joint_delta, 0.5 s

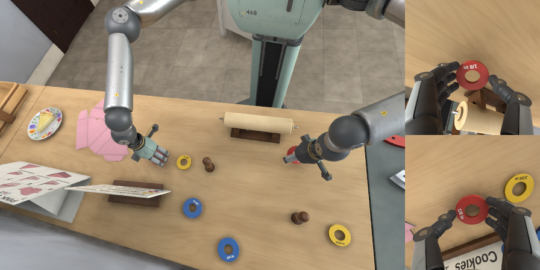R joints 96 26 -121 59 -67 23 38, 654 -269 41, -4 7 -100, 3 100 7, 61, tips 0 -41 145, 23 33 146, 0 38 147, -23 32 147. L joints 98 51 -112 107 -71 15 -80, 451 240 54, -19 -18 -96, 70 -72 0, 61, tips 0 40 145, 23 -33 147, 0 -39 147, -23 -34 146. Torso joints 765. Base. Camera 776 148 806, -32 -32 -89, -42 89 -17

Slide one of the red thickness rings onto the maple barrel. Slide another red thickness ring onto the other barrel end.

R465558576527475579584486t500504500i500499500m500494500r500500500 L441576534414522679676485t500495499i500501500m500507499r500501500 T502 B500500500
